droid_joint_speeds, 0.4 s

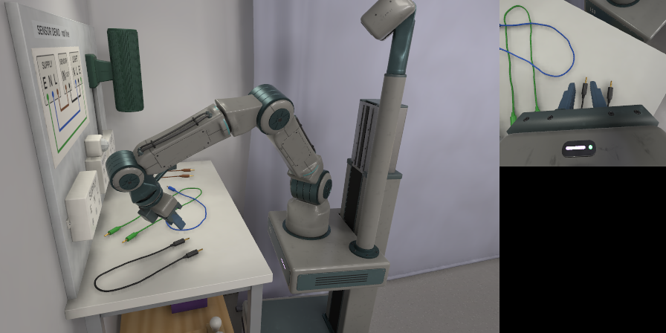R joints -47 38 -30 82 1 95 150, 485 172 72, -39 -42 -82, -73 68 0, 28. Torso joints 360. Base. Camera 412 929 507, -15 -93 -35, -99 14 3

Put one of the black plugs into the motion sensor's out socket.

[0.02, 0.07, 0.01, -0.02, 0.02, 0.01, 0.02, 0.74, 0.000, 0.000, 0.000, 0.000]
